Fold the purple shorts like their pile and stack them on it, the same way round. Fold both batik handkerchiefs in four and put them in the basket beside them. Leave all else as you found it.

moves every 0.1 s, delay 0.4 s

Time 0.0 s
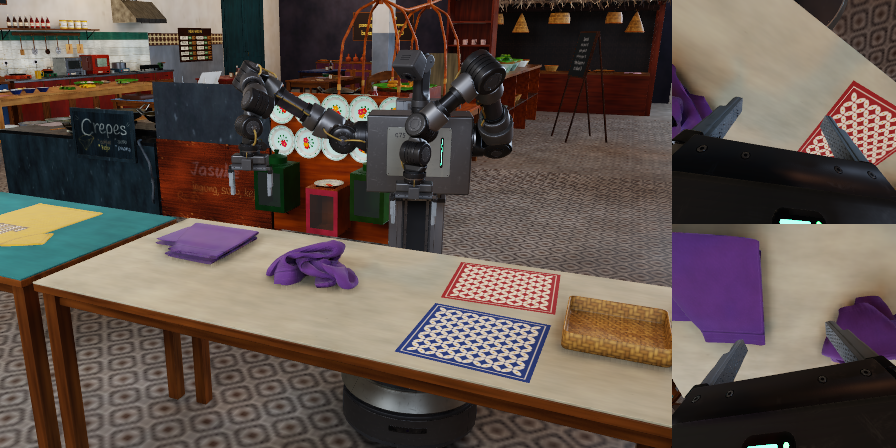C516 R432620734500600500599500487110e427533793 L559636707500600500599500486110e606523709

hold
R499501497500497500500
R497502493499493499500
R495504488498489499500
R494506484497485498496
R493507481497482498500
R493507481497481498500
R493507481497481498500
R493507481497481498496
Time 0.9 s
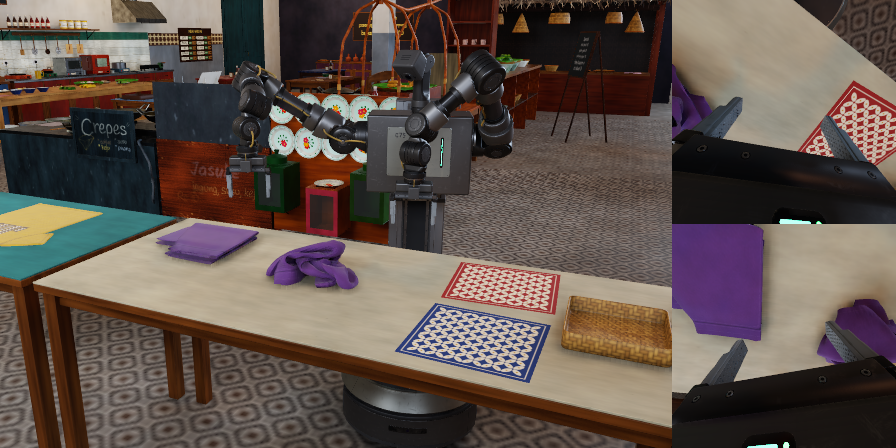C516 R430622729502600498600498501106e426534790 L559636707500600500599500486110e606523709

R493506481497482498500
R493506481497482498500
R493506481497482498500
R492507481497481499497
R492507481497481499500
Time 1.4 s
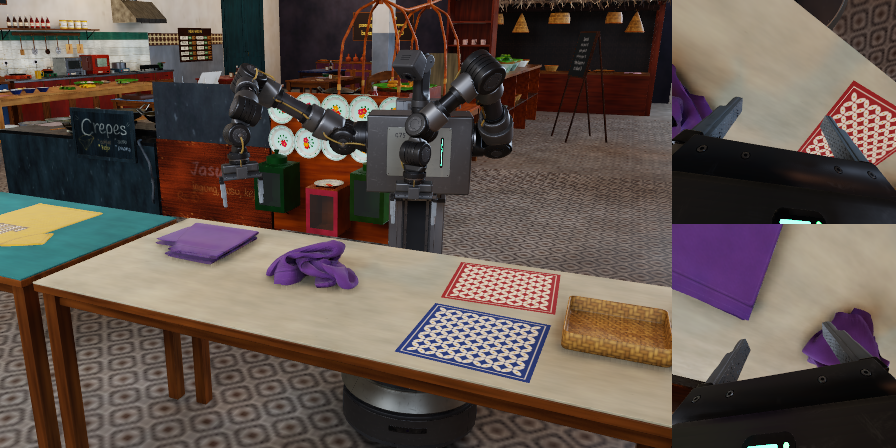C516 R427626719507600495594495535102e426535782 L559636707500600500599500486110e606523709

R493506482497482498500
R493506482497482498500
R493507482497481498497
R493507481497481498500
R493506481497482498500
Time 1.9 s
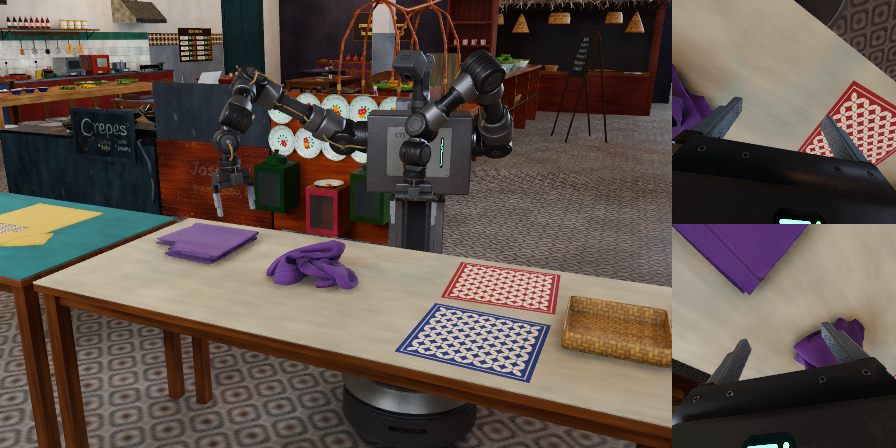C516 R423629709513599494577494564099e428536772 L559636707500600500599500486110e606523709

R493506482497482498500
R493507482497482498496
R492507482497482498500
R492507482497481498500
R493506482497481498500
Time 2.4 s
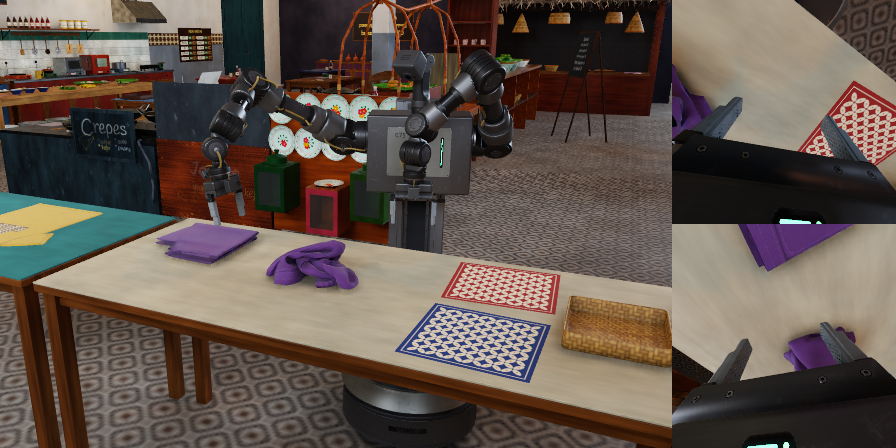C516 R419633700519598494551495586096e431539760 L559636707500600500599500486110e606523709

R493506482497482498500
R494505484497484499500
R495505489498488499497
R497503494499493500497
R499501498500498500497
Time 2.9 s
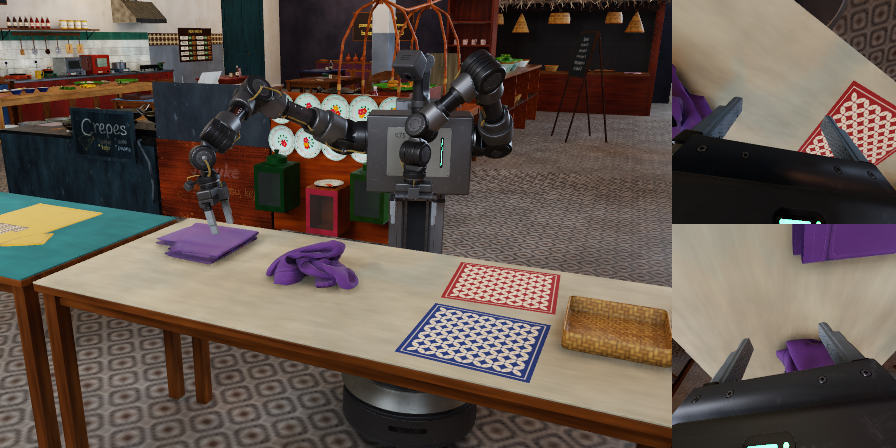C516 R415636690525597497519498598092e435544747 L559636707500600500599500486110e606523709

hold
hold
hold
hold
hold
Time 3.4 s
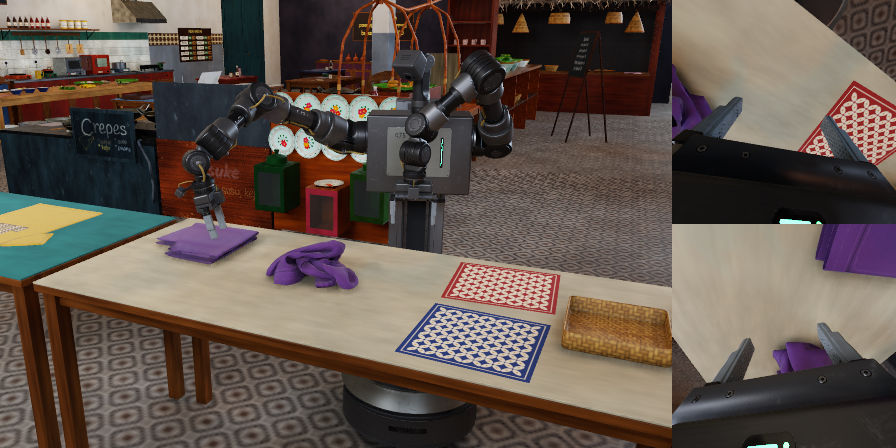C516 R414638687526597498508500600089e437547742 L559636707500600500599500486110e606523709

R502500499499498501500 L501500497500496500500
R505500498499496501500 L501500494500491501497
R508501496499494502500 L501500490500485502500
R509501495499493503497 L501499487501482502495
R510501495498492503500 L502499485501481501500
R510501496498491502500 L501500485500481501500
R510502496498491502500 L501500486500480502500
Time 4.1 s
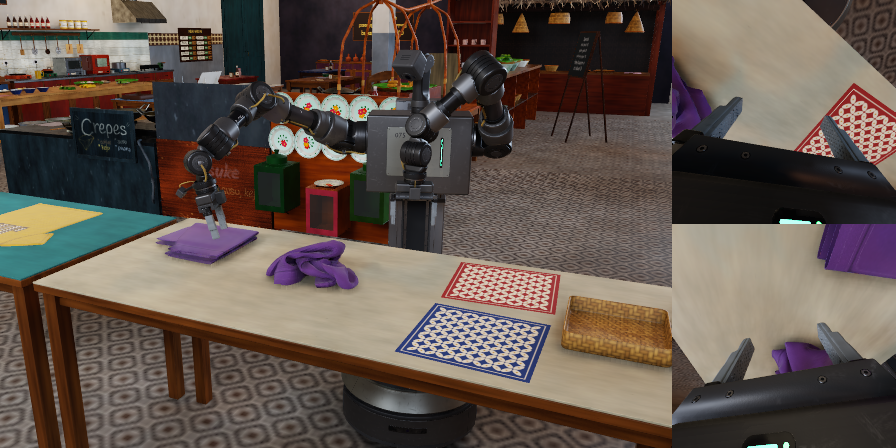C516 R416638686524597499503501600089e437546742 L559636705499600500600501498107e608524708

R510502495498492503500 L500499486500480502496
R511502495498492503500 L501500485501480502500
R511501495499492503497 L501500486501481502500
R510502495499492503500 L501499486500480502500
R510502495498492503500 L501499486500480501496e505502497
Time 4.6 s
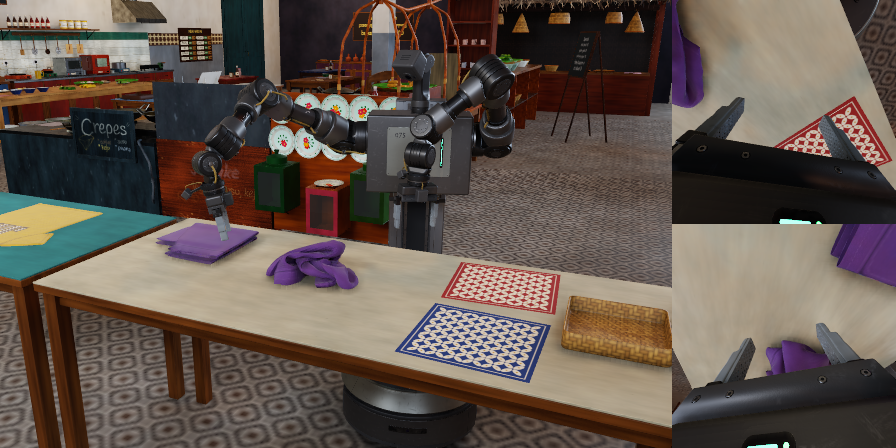C516 R421639684520598499488504599086e440543740 L559636697496600500594504533101e612527704

R510502496498491503500 L501500486500480501500e505502497
R510501495498491503500 L501500485500481502500
R510501494499492503500e503499497 L501500485500481502500
R511501494499492502496 L502500485501480502496
R510502495498492502500 L501500486501480502500
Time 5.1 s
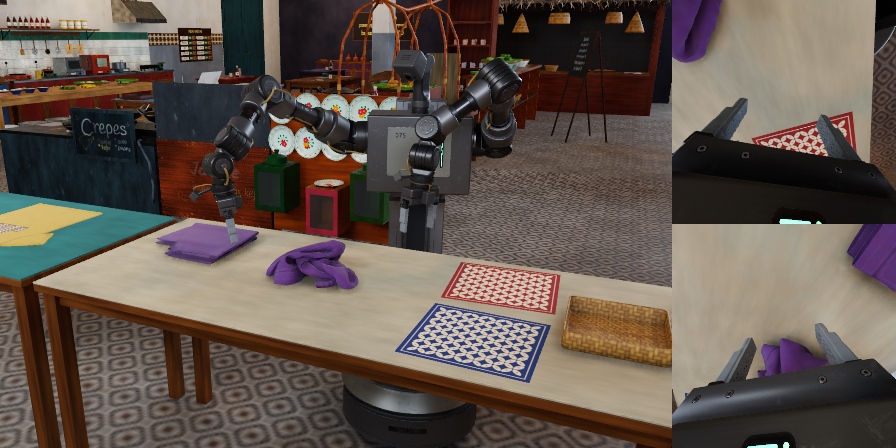C516 R426640681515599498473506596083e443541738 L560636690493600499577506564097e616529701

R510502496498492503495e503499498 L501500486500481502500
R510501495498492503500e502500498 L501499485500481501500
R511501495499492503500e503500497 L501499486500480501496
R510502495498491503500e503499497 L500499485500480502500
R510502495498491503500e503499498 L501500485500481502500
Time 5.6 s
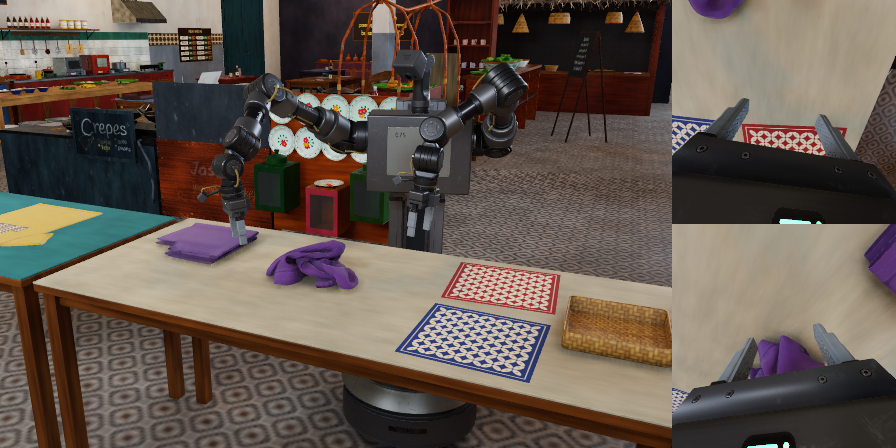C516 R431641678510599497459507591078e445540737 L561636682490599497550507586093e619532698

R510501495498492502497e502500497 L501499485500481502500
R511501495499492502500e503500497 L501499486501480502496
R511502495499492503500e503501496 L501500486501480502500
R510502495498492503500e502501497 L502501486500481501500
R510502495498492503500e502500498 L502499485500481501500
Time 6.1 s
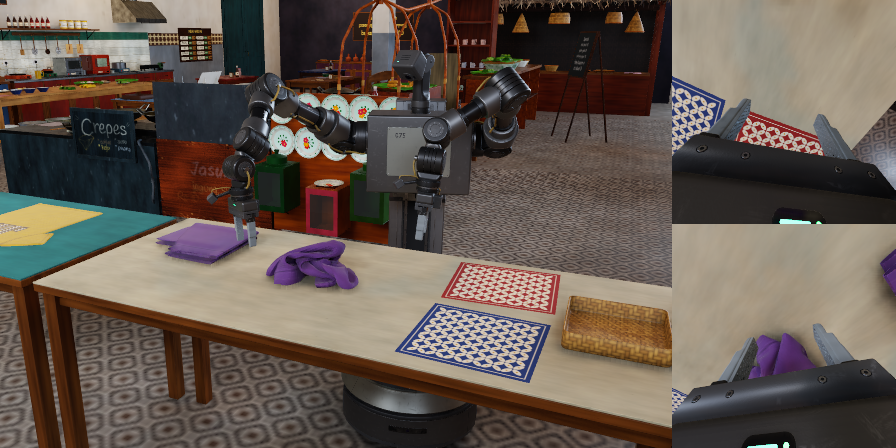C516 R436642676506600495445507583075e446540736 L561636675489599494517508598089e621535696

R510502495498492503497e502501497 L501499486500480501496
R510501495499492503500e502501497 L501499486500480502500
R510501494499491502500e502501497 L501500485500481502500
R510502495498491502500e503501496 L502500484501481502500
R511502495498492503497e503500497 L501500485501480502496
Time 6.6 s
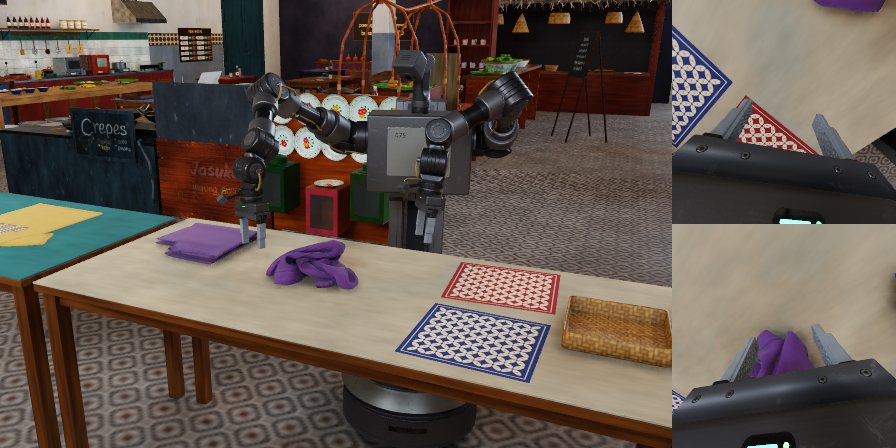C516 R442643673501600493433506574072e448540734 L562636667489599491481506598081e622538694

R510501495498492503500e503501497 L501500486500480502500
R510501494498492503500e502502497 L502499486500481501500
R510501495499492503500e501503497 L502499486500481501500
R510501495499492503500e500504497 L501499486500481501496
R510502495498491503500e500504497 L501500485500480502500
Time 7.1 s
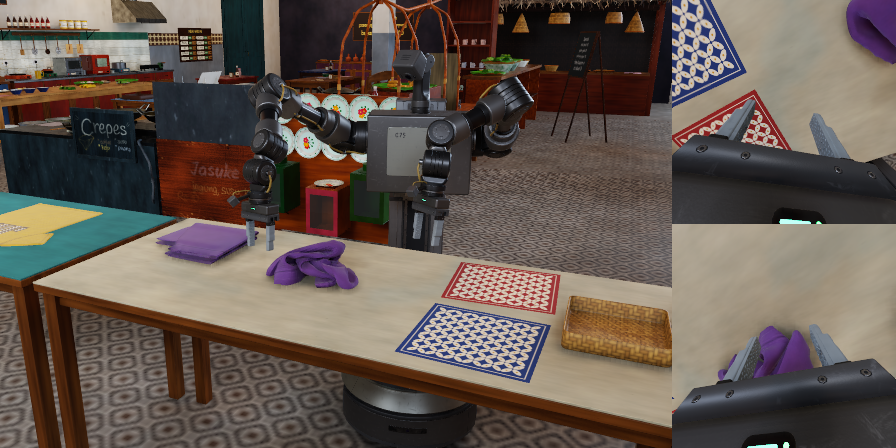C516 R447644670498599490422505563069e449541732 L562636659489599488448504585077e622541692

R510502494498492502497e501504497 L502500485500480502500
R511501494498492502500e501504497 L502500485500480502500
R511501495499492503496e501504497 L502500486500481501497
R508501496499493503500e500503498 L501500489501485501500
R505501497499495502500e500503498 L501500493500490501500
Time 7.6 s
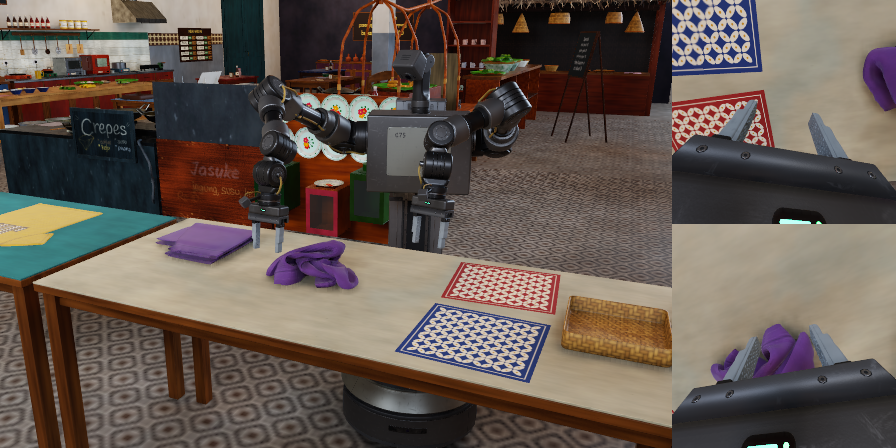C516 R452645668495599487414502551069e449542731 L563635652491599485421502562073e621545691

R503501499 L501499496500495501500
hold
L500499500
hold
hold
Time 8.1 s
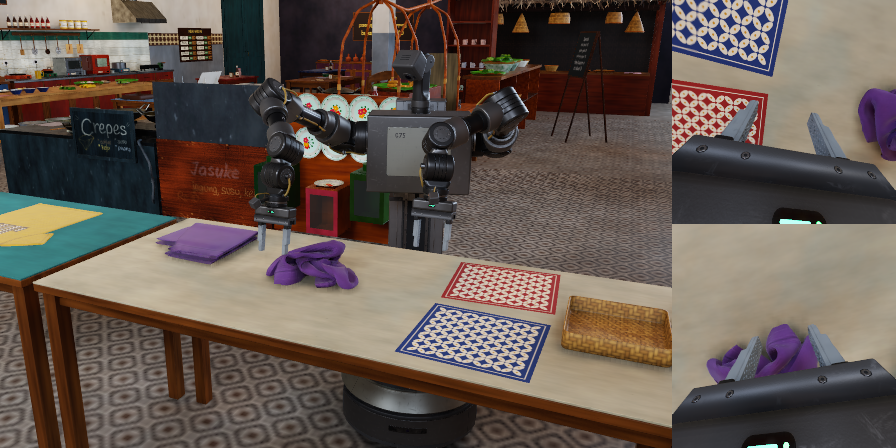C516 R456645666493598484409500541065e450544730 L564636647493599484409500542070e619547690

R502499498 B500500499
R504499496500499500500e499505498 L497500500 B500500495
R505500495e495511498 L494500501500501500500 B500500489
R504501496500499500500e492514499 L489500501500502500500 B500500485
R504501496e493515498 L488500502 B500500484
R506500495500499500500e496514497 L493500501 B500500486
R509499493500498500500e500511495 L501500500 B500500490
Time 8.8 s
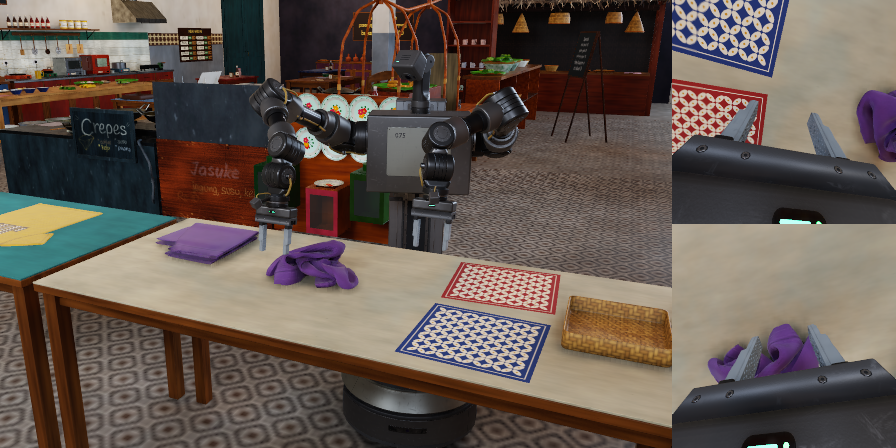C516 R456645666492598484409500541065e448546731 L562635647492598485410499543070e616547690

R511499491500498500500 L508500499
R511500491500498500500 L512500499500499500500
R510500492500498500500 L511500499500498500500
R506499495 L507499499
R502500498500499500500
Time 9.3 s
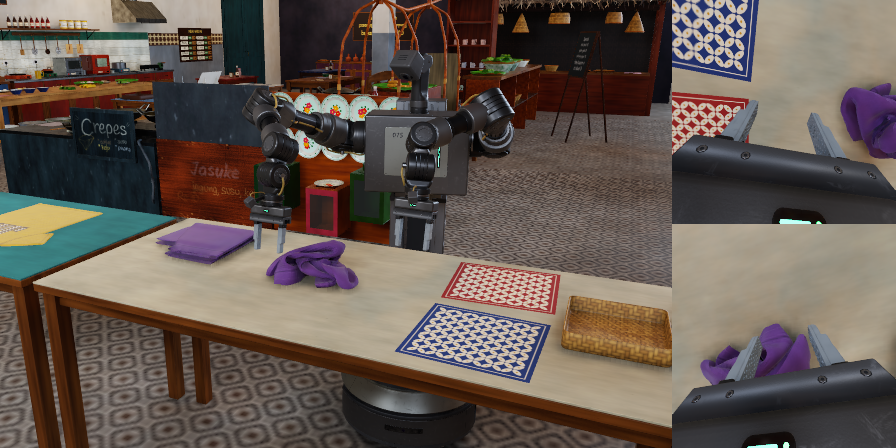C516 R452645669493598484410500544065e444552734 L551635648491598485413500548070e610548688

R500500500
hold
hold
hold
R499499500
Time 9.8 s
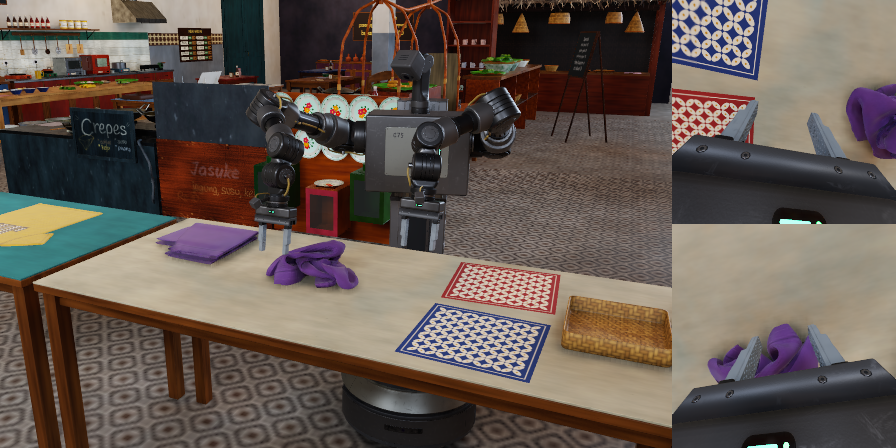C516 R456645666493598484409500541065e446552732 L555635648492599485412500547070e613547688

R496497501500501500500
R493494503499503500500
R490490504499504499500
R486486505499505499500
R482484507499506499500e494488513
R480482509498507499500e493486516
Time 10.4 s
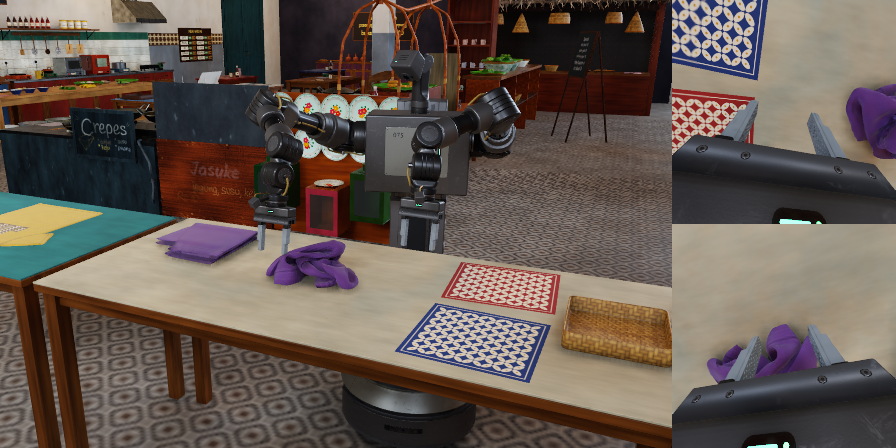C516 R454644666493598484410500543065e446551733 L555635647492599485412500547070e613547688

R478479511498508498500e491486519
R475477513498510497500e489486522
R473475516498511496500e488486525
R472474518497512496500e487486529
R472473521497513495500e486487532
